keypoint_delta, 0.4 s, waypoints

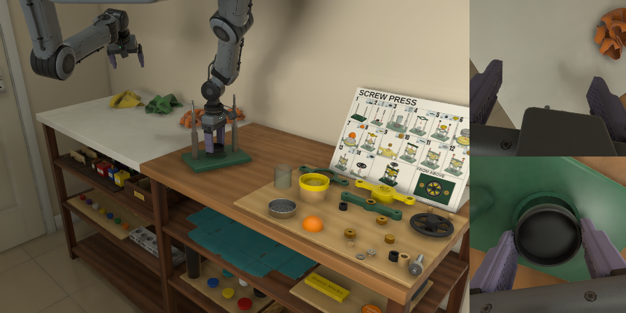R -81 588 1444, 0 100 -1, -48 -1 -87, 66. L -414 328 1654, -2 83 56, 100 -2 7, 94. Base. Camera 648, -1 40 92, 100 2 0

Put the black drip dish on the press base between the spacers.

R501502501496500492505501509 L500500500
